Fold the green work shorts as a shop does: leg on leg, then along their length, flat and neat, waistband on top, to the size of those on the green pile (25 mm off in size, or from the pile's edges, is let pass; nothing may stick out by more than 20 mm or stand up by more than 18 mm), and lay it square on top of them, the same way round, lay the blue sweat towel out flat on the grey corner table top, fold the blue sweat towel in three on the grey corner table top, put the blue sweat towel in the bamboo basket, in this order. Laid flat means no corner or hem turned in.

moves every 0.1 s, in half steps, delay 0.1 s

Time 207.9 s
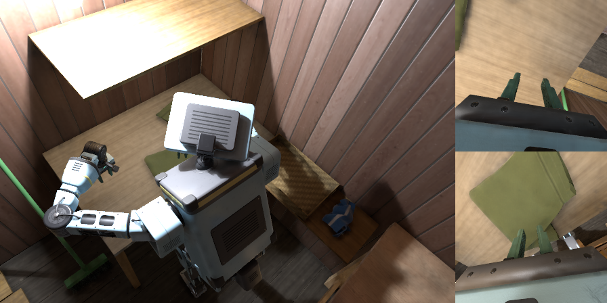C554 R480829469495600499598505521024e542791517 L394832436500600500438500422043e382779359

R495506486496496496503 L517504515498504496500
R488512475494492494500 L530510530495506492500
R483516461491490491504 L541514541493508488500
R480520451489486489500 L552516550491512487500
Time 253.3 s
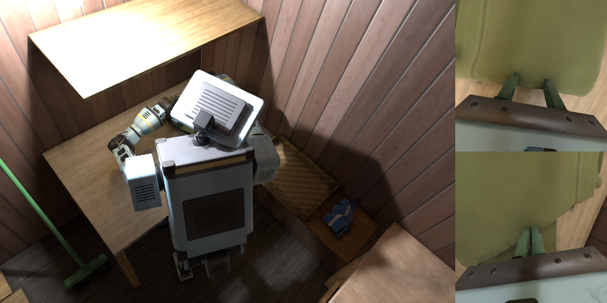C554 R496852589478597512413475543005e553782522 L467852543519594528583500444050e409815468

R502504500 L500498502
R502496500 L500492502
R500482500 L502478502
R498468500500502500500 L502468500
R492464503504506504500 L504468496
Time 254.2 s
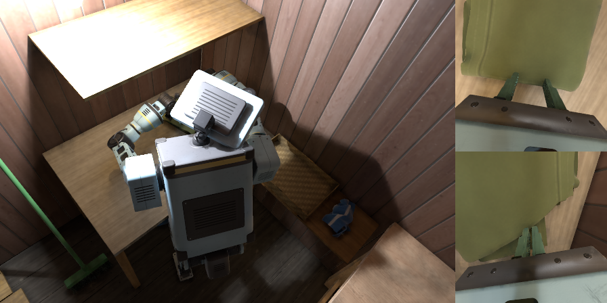C554 R493844590473594520418467547006e559775523 L468844542519594528583500444051e409812469

R456490503519516519500 L519496489
R454492503517518519500 L521498484
R448494502517516519500 L525498484
R438498504515512515500e462494495 L529500482
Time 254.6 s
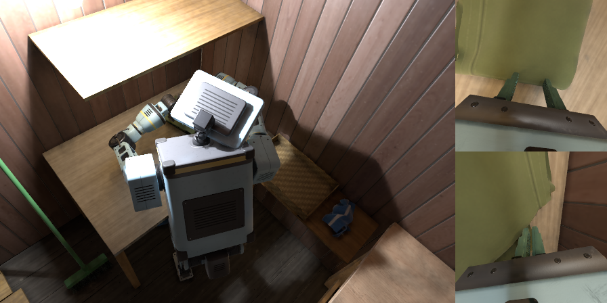C554 R484841591464585537431449551006e560772523 L472843539519594529583500444051e410812470

R430502507511508511500e441504492 L533504480
R422506510 L535506479
R423514512 L535510479
R443524510500502500500 L527518486
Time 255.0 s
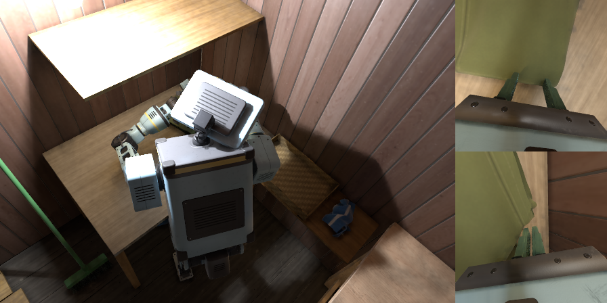C554 R469842592460579547439439550006e548774521 L479844535519594528583500444051e413814471

R466536506 L515528491
R484536505 L506530496
R494530502 L502526498
R500520502 L498520500
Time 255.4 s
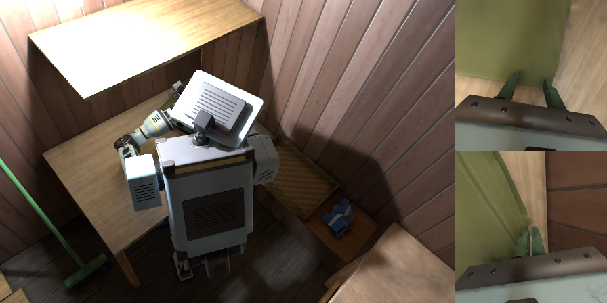C554 R460848594460579547439439551006e536784517 L483849532519594528583500444051e415817470

R500512500 L498512500
R500506500 L500506500
hold
L500504502
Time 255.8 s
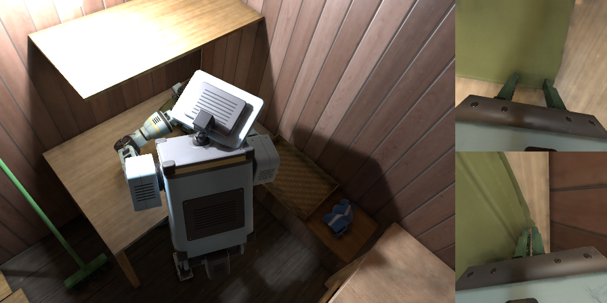C554 R460851594460579547439439550005e535787516 L483851532519594528583500444051e415818469

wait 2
R502498500500500498500 L500496500
R502490500500500496500 L500490500
R504474498500502494500 L500478502
R508460495501502490500 L500464502e497478510
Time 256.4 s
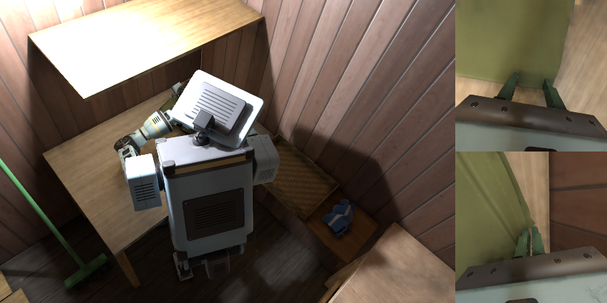C554 R460850594461579547438440550006e535786517 L483850532519594528583500444051e415818469

R519456489503504482500 L498454500504504502500
R528460478502504474503e506436502 L496450498508508503503
R544468469502506470500 L492450495512512503500
R561474461502508468500 L487454491514514505500
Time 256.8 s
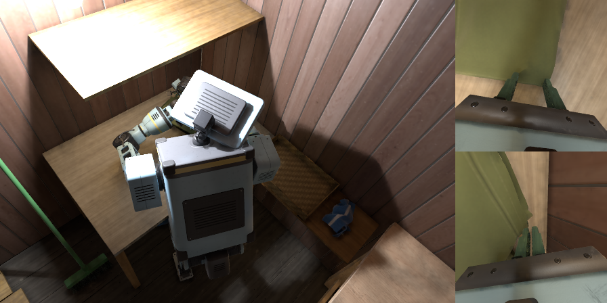C554 R464841591473583549432447551007e537775518 L483841533519593531581503442053e414813471

R577482458502506468500e543448509 L483462487514514505500
R583484454500506470504e553460510 L481468485512512505500
R587486450500506472500 L477472484510512505500
R589488450502506474503 L475474482510512503500
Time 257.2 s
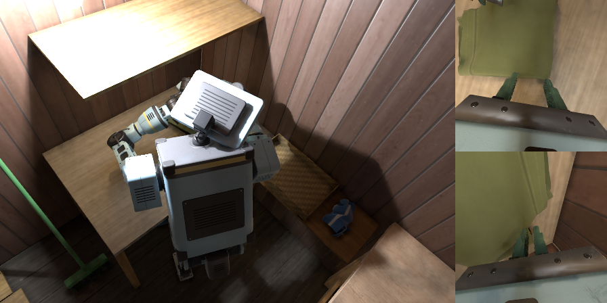C554 R479836582495586551425463554012e545762519 L479832530519590538575512435054e408810470

R590494447500504476500e558466502 L474480478510510503500
R590492447500504478500e567484505 L474482478508510503503
R592492447501504480500e564482501 L474486480508510503500
R592496447501504480505e558476496 L474488478508508503500
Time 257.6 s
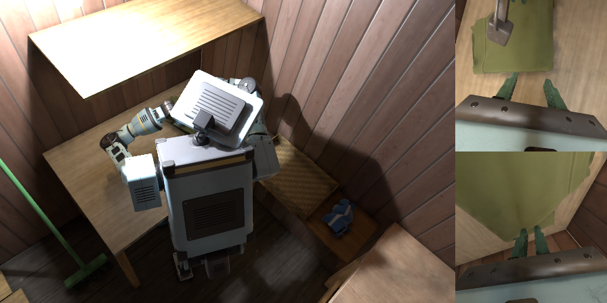C554 R499834571512584553421476556015e559755520 L473827525520588544569519430055e400808466

R592496447501504482500e560490498 L472488476508508503500
R590496447501504482503e564498497 L472490478506508502500
R592496447501504482500e564500495 L472492480506508502500
R592498447499504484500e570512495 L472496478506506504500
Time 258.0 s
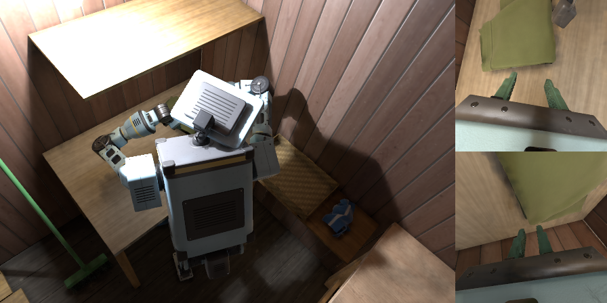C554 R519832559525581554420486558023e572751519 L467824520521585548564525427057e393808460

R590498447499504484500 L472496476506506504503
R591500449501504484504 L474496476506506502500
R581500454501504486500e559512488 L476498480506506502500
R569500459499504488500e559524490 L479500483504506502500
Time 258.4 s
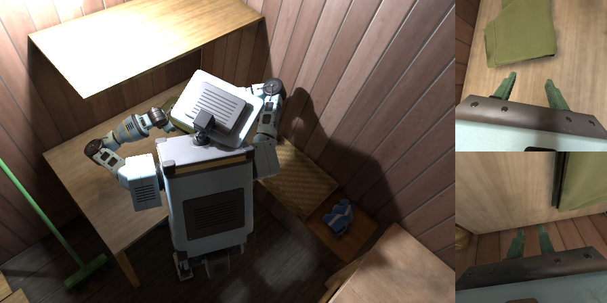C554 R539832548535577553420495560027e587752517 L461823515522583551559530426060e386807453

R550500470499502492500e541516491 L485500489
R529498484e522502492 L491498493
R514502493e506498496 L496500496502500500500
R504502498500502498500e498498500
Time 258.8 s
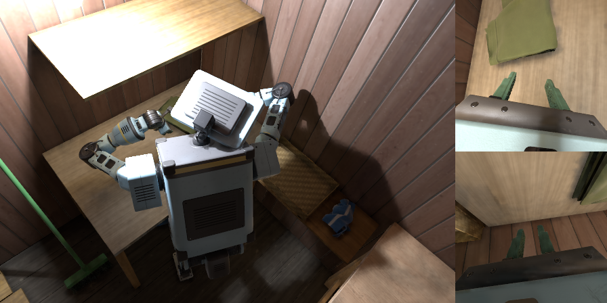C554 R550831541540575553421499561027e596755515 L458823512523582552557532425060e383807449

hold
hold
R500498502
R500488502e512512499 L500490500e504492500
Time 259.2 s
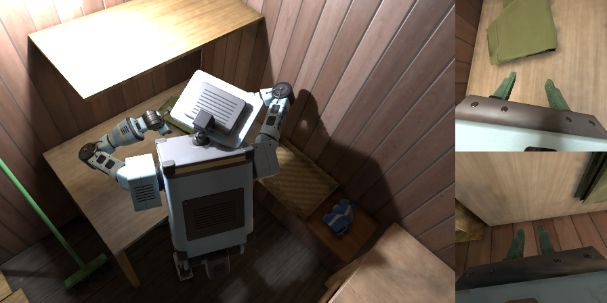C554 R550832540541574553422500562027e596755515 L458823512523582553557533425060e383807449

R500472502502500500500e522518498 L500472500e508482499
R500456502e522510494 L500456502502500502500e510472497
R500446500e522500492 L500448500e512466497
R500448500502500500500e517492491 L500446500e510460495
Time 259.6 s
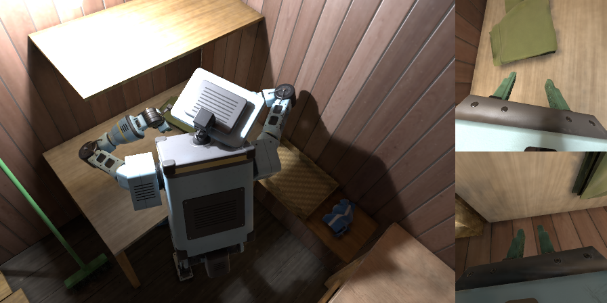C554 R550825541541574553422499562027e600757514 L458817512522581554557534425060e384804449

R500456500e511486489 L500454500e507460491
R500458502e509484489 L500458500e507460487
R500458500e509484487 L500458500e507458485
R500462500e507484485 L500462500e507458483
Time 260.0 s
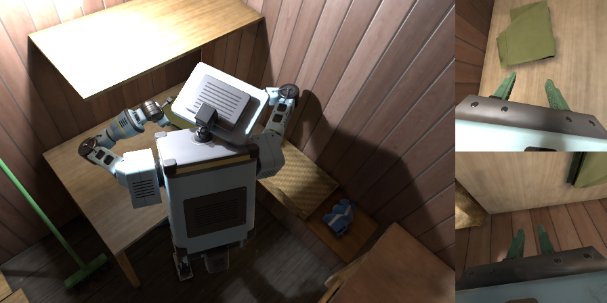C554 R550814541541574554422499562027e602754512 L458806512522581554557534425060e386794447

R500470500e507490483 L502470500e509462479
R500484500498498500500e505498482 L502484500e510468473
R500500498e503516488 L500500500498500498500e509490481
R500508498498500500500e502520496 L500510498e505506492
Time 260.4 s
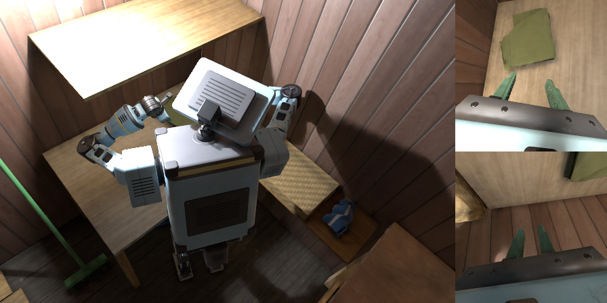C554 R551807541541574553421499562027e604752508 L458799512522581554557534425060e388786443

L500508498
hold
hold
hold
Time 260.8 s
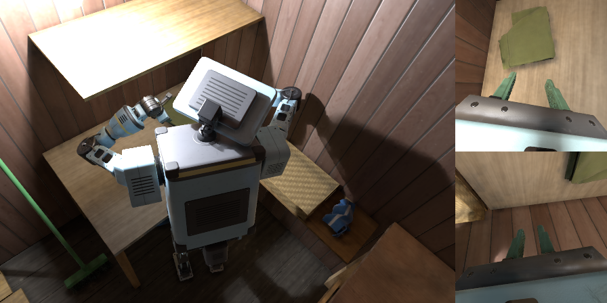C554 R551808541541574553421500562027e604754508 L458800512523582553557533425060e388787441

B498499496
B495499488
B491498477
B487497468
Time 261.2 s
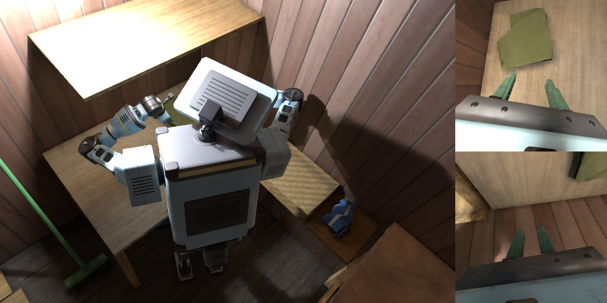C554 R555808539543574551423500564027e606754505 L461800513524582552555533423060e390787443

B483496459
B480495451
B478495444
B475495438
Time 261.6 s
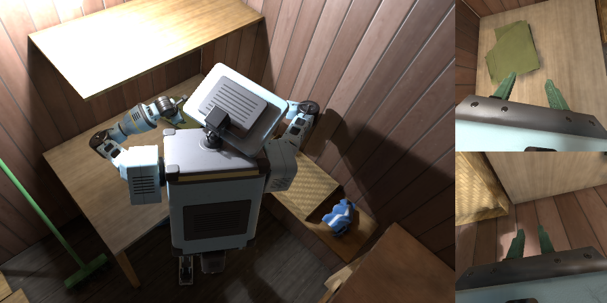C554 R576808524549574545432500574027e621754486 L480800511531582549544533417060e399786451

B473494432
B471494427
B469494424
B468494422
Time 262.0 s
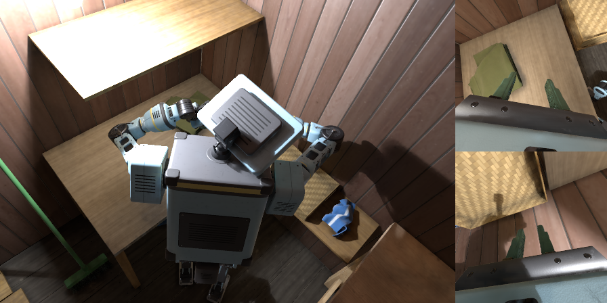C554 R606808496558574534450500586027e641754451 L509800504540582541526533409060e416786462

B468493421
B468493421
B469494423
B470494425
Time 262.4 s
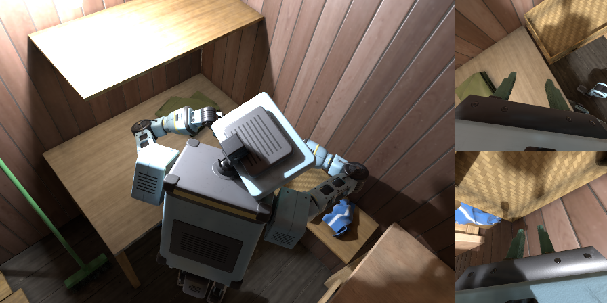C554 R631808458564574519472500596027e654754406 L539800488549582530503533406060e439786470

B472494429
B474495434
B476495441
B478495448
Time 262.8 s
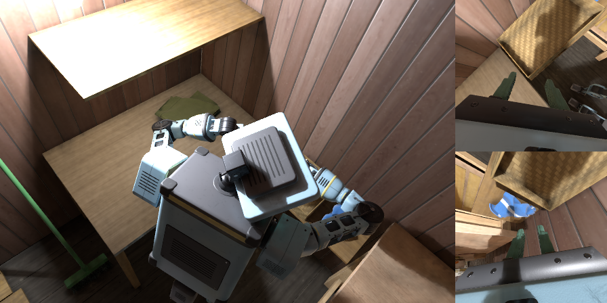C554 R645808420567574505493500600027e657754363 L562800469554582519483533407060e460786473

B482496455
B486497463
B489497472
B492498481
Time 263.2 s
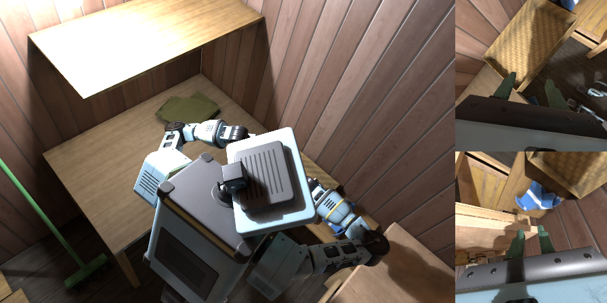C554 R649808395567574496506500600027e653754335 L573800455556582512471533410060e474786472

B496499491
hold
hold
hold
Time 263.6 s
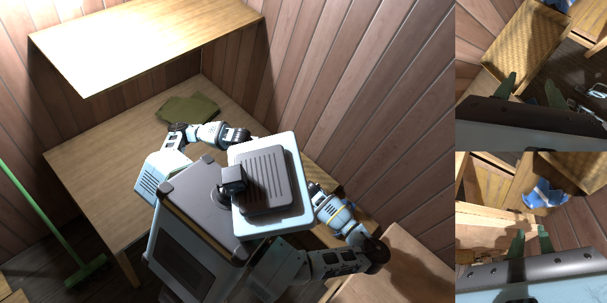C554 R650808391567574495508500600027e651754328 L575800453557582511469533411060e478786472

R500500500
hold
hold
hold
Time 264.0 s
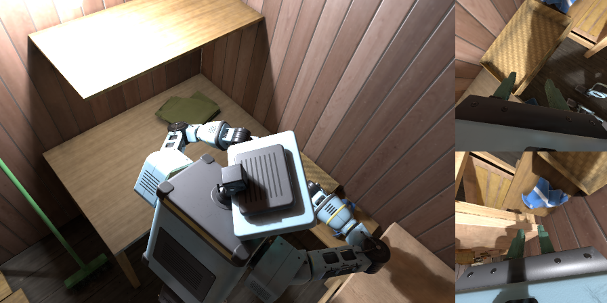C554 R650808391567574495508500600027e651754328 L575800453557582510469533411060e478786472

R500510500500502498500
R502520500e499500508
R504538498500504494500e497508514
R508554497497508492497
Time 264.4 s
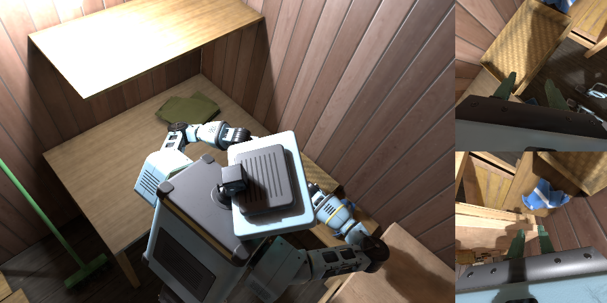C554 R650811391568573494510500600027e651755329 L575800453557582510469533411060e478787472

R510570495497510490500
R514576495497512486500
R518578493497514486500
R522574492497514486500
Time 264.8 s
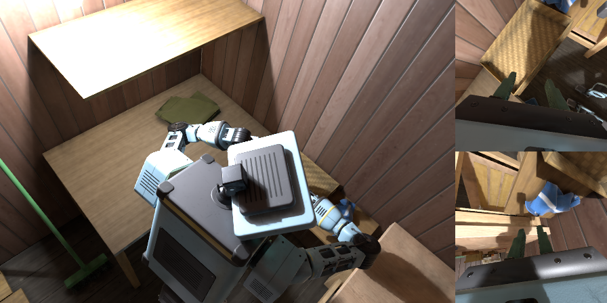C554 R653827390573567486518501598024e650762334 L575800453557582511469533411060e478786472

R523568490497514484500
R523562490499514484497
R527554490499508490500e489526513
R529546492
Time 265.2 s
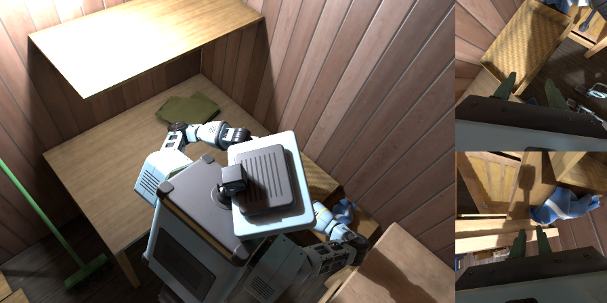C554 R658842388578558477528500596021e646772340 L575800453557582511469533411060e478786472

R529534492
R527528492
R522516494
R512508495
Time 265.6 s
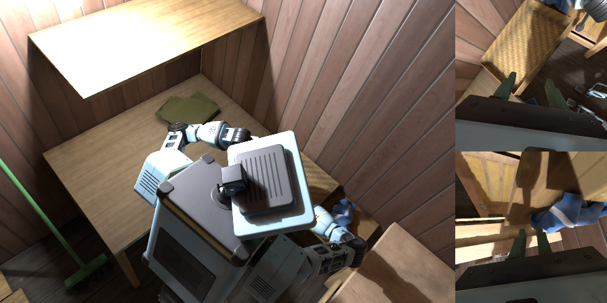C554 R664849386579557477528500596021e645775339 L575800453557582510469533411060e478786472

R506502498
hold
hold
hold
R502504500
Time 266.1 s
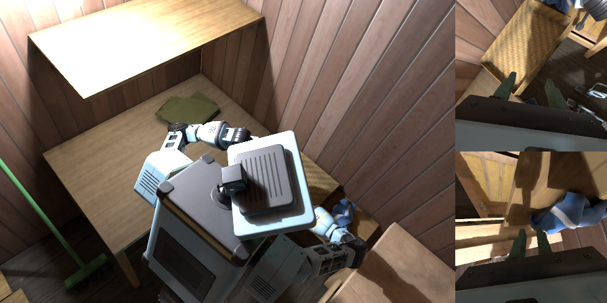C554 R665849385579557477528500596021e646775338 L575800453557582510469533411060e478786472

R508508497
R514514495
R520518493
R527524490
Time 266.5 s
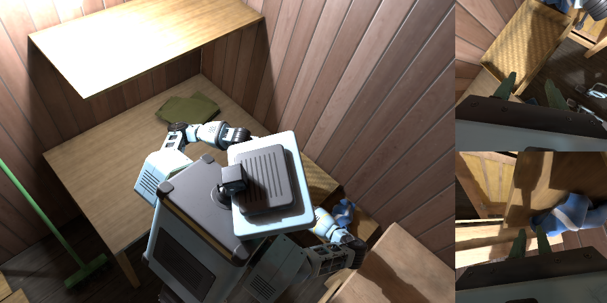C554 R668852385579557477528500596021e646776338 L575800453557582510469533411060e478786472

R531526490
R529522492
R524518494
R516514495
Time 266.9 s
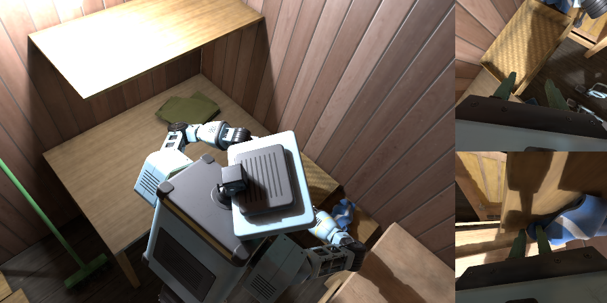C554 R674857383579557477528500596021e645778336 L575800453557582510469533411060e478786472

R510508497
R506502500
R502500500
hold
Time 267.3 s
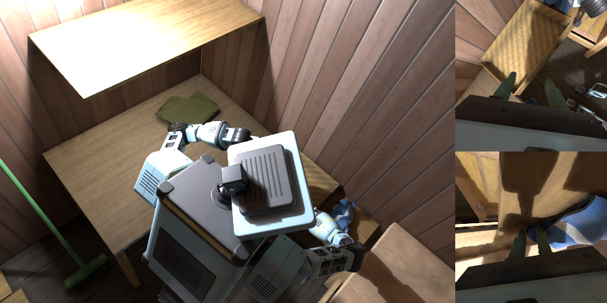C554 R676858382579557477528500596021e645778336 L575800453557582510469533411060e478786472

R500500500500500500490
R500500500500500500490
R500500500500500500490
R500500500500500500495
R500500500500500500495
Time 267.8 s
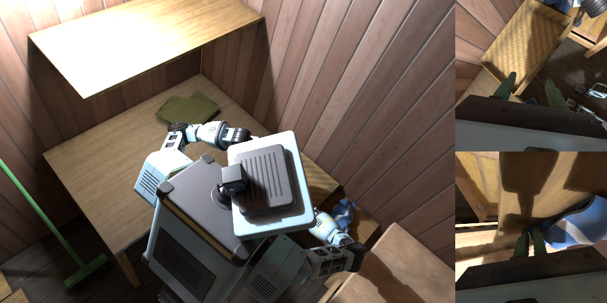C554 R676858382579557477528500596010e645778336 L575800453557582510469533411060e478786472

hold
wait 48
R500494502502500504500
R502486502503500508500
R506474502505500514500
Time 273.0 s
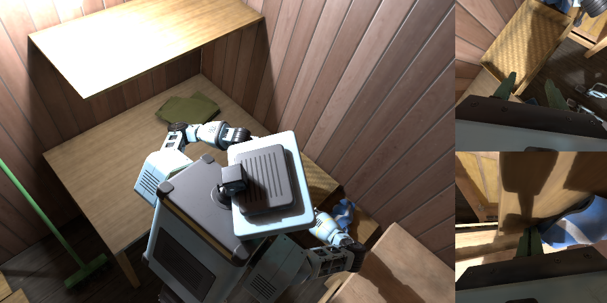C554 R676858382578558477528500596003e646778335 L575800453557582510469533411060e478786472

R506464504506500522500
R509452507508500527500e520452467
R507448508510500531500
R505446510510500531500
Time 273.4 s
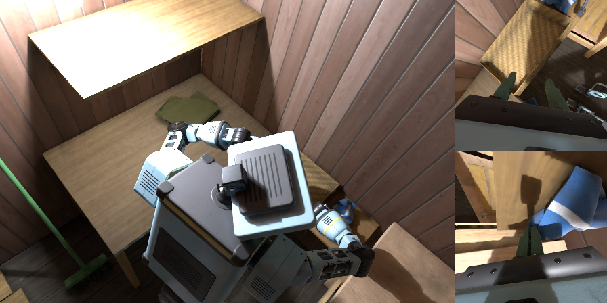C554 R678850383568570480528500596003e649770329 L575800453557582510469533411060e478786472

R505446510510502531500
R505444512510504531500
R503444512510506531500
R501444512510508531500
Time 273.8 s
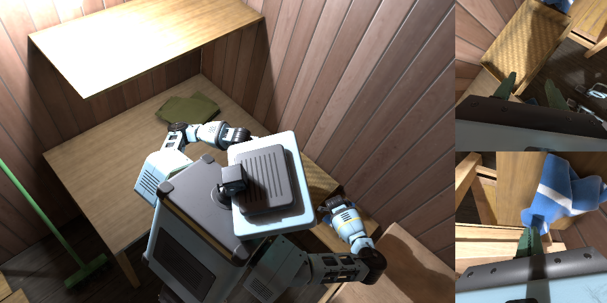C554 R679838385549586485530499595003e652762321 L575800453557582510469533411060e478786472

R501446512512508531500
R501444512512506531500
R501444510510506529500
R499444510510508529500
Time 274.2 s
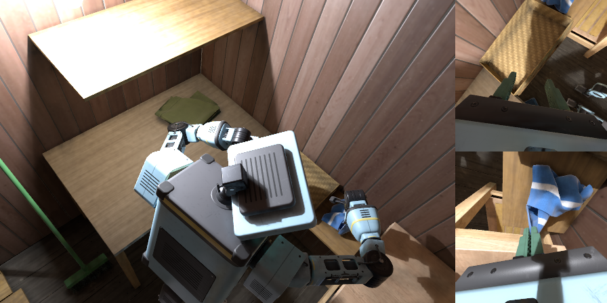C554 R679826388526596491535499593003e652757318 L575800453557582510469533411060e478786472

R497444510512508531500e502478502
R497442510512508529500
R497442508514510527500
R495442508514512527500
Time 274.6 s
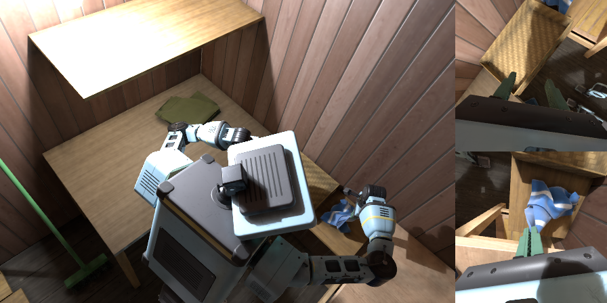C554 R678813390503600499541499591003e652753317 L575800453557582510469533411060e478786472

R497442508516514527500
R495442510516514527500
R495440510516514525500
R495440510516514525500
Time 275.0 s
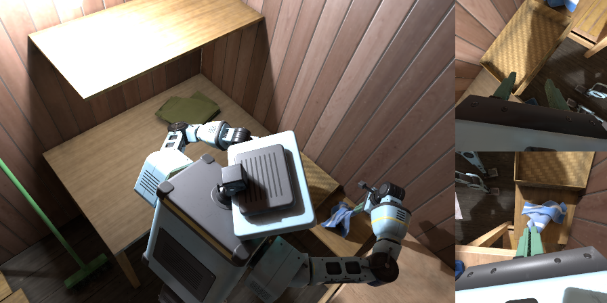C554 R677801392483598512550498586003e652751316 L575800453557582510469533411060e478786472

R495442508516514527500
R493440509516514527500
R493438509516514525500e500486494
R493438511518514525500
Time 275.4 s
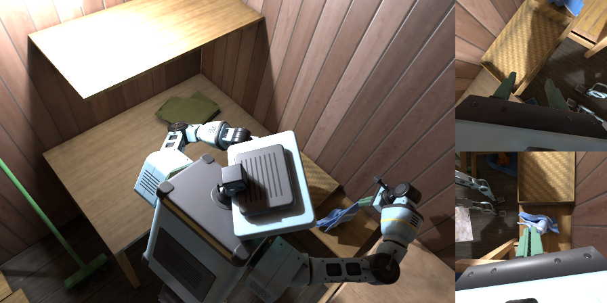C554 R675787394466590527560499580003e652750316 L575800453557582510469533411060e478786472

R493436511518514525500
R491436511520516523500
R489434511522516521500
R487432511522516521500
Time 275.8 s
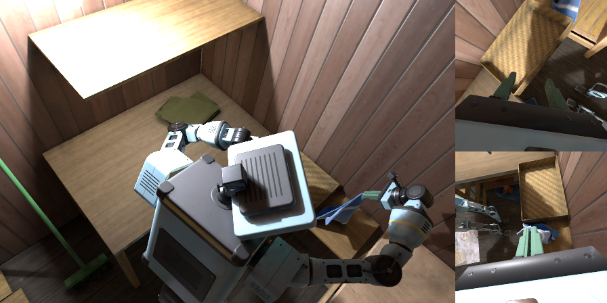C554 R674773397455578543569499572003e652748314 L575800453557582510469533411060e478787472

R485430511522516521500
R483430511521516519500e498494472
R483428511523516518500e498492470
R483426511524516520500
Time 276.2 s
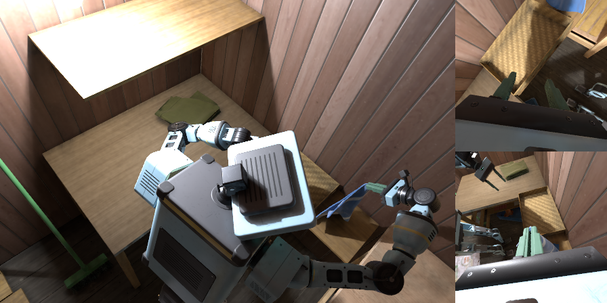C554 R671758399452563561578499563003e652748308 L575800453557582510469533411060e478787472

R483424509524516520500
R485422509521516517500
R485420509519516513500
R484426507519516511500
